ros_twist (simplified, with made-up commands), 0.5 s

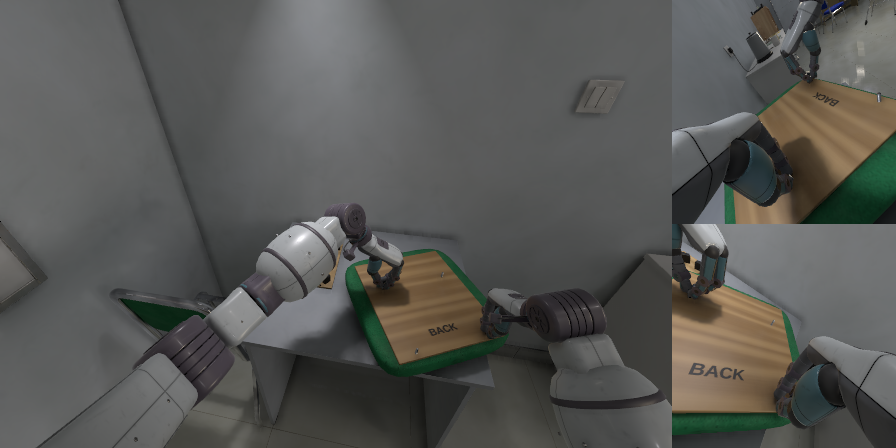R 625 -389 833, 0 1 -100, 98 -19 0, 0, tips 21 52 152, 31 68 156, 7 61 152. L 784 -139 833, -1 0 -100, -7 100 0, 0, tips 21 -50 152, 28 -68 154, 6 -61 151. Base. Head 0 35. Camera 203 0 1462, 81 0 -58, 0 -100 0

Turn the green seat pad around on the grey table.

right_twist: {linear: {x: -0.069, y: 0.077, z: 0.000}, angular: {x: 0.00, y: 0.00, z: -0.47}}
right_gripper: {position: 0.000}
right_thumb: {thumb_x: -0.002, thumb_y: 0.006, thumb_z: -0.003}
right_index: {index_x: -0.001, index_y: 0.006, index_z: 0.002}
right_middle: {middle_x: 0.001, middle_y: -0.004, middle_z: -0.002}
left_twist: {linear: {x: 0.040, y: -0.014, z: 0.000}, angular: {x: -0.01, y: 0.01, z: -0.48}}
left_gripper: {position: 0.000}
left_thumb: {thumb_x: 0.000, thumb_y: 0.000, thumb_z: 0.000}
left_index: {index_x: 0.000, index_y: 0.000, index_z: 0.000}
left_middle: {middle_x: 0.000, middle_y: 0.000, middle_z: 0.000}
cmd_vel: {linear: {x: -0.001, y: 0.000}, angular: {z: 0.000}}
head: {pan: 0.00, tilt: 0.00}
